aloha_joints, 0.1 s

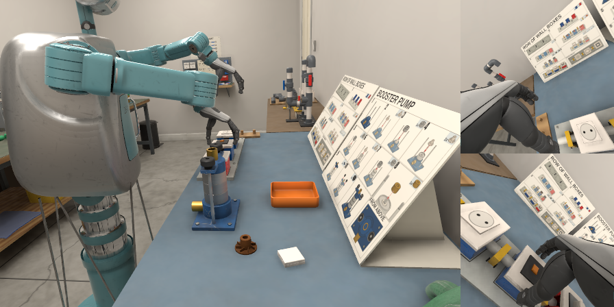R joints 84 -11 -96 85 43 -106 113, 447 89 77, -1 -6 -100, 94 -34 1, 83, tips 15 -1 124, 21 96 126, 4 96 125. L joints 105 62 -86 118 65 -77 59, 522 262 233, 0 0 -100, -100 0 0, 89, tips 15 5 124, 21 -99 125, 4 -99 125. Torso joints 276. Base. Camera 263 -971 382, 19 93 -31, 97 -22 -7
[1.824, 1.075, -1.505, 2.061, 1.134, -1.336, 1.033, 0.93, 0.015, 0.005, 0.124, 0.021, -0.099, 0.125, 0.004, -0.099, 0.125, 1.467, -0.189, -1.672, 1.490, 0.758, -1.844, 1.970, 0.86, 0.015, -0.001, 0.124, 0.021, 0.096, 0.126, 0.004, 0.096, 0.125, 0.276, 0.000, 0.000, 0.000]

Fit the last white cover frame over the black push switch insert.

[1.824, 1.075, -1.505, 2.061, 1.134, -1.336, 1.033, 0.93, 0.015, 0.005, 0.124, 0.021, -0.099, 0.125, 0.004, -0.099, 0.125, 1.468, -0.189, -1.672, 1.490, 0.758, -1.844, 1.970, 0.93, 0.015, -0.005, 0.124, 0.021, 0.098, 0.126, 0.004, 0.099, 0.125, 0.276, 0.000, 0.000, 0.000]
